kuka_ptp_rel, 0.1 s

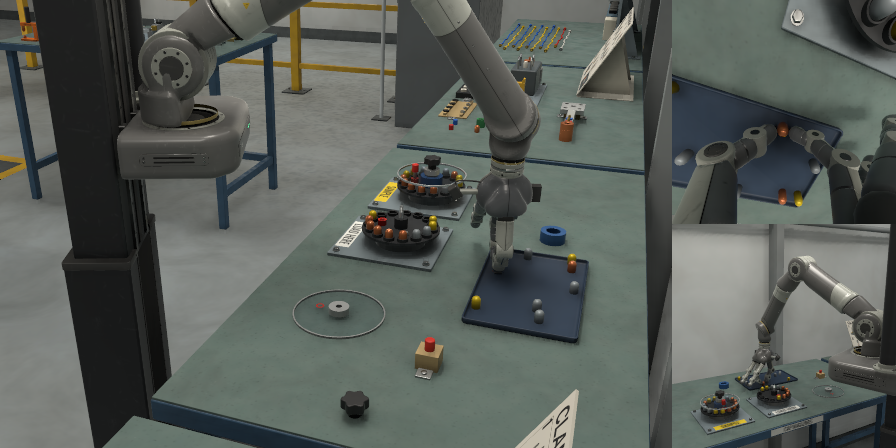R joints 1 52 -7 93 4 42 -114, 643 -52 33, 0 5 -100, 9 99 5, 16, tips 0 -22 175, 30 123 158, 0 17 176, -30 121 161. Torso joints 873. Base. Camera 316 -1314 666, 1 91 -41, 100 -2 0

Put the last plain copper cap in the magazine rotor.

PTP_REL {A1 -0.04, A2 0.25, A3 0.03, A4 -0.20, A5 0.02, A6 -0.06, A7 0.09}
GRIP(1.5)
SET_thumb({thumb_x 0.0, thumb_y 5.8, thumb_z -2.5})
SET_index({index_x 0.0, index_y -3.2, index_z 4.0})
SET_middle({middle_x 0.0, middle_y -11.3, middle_z -4.4})
SET_ring({ring_x 0.0, ring_y -1.9, ring_z 1.7})
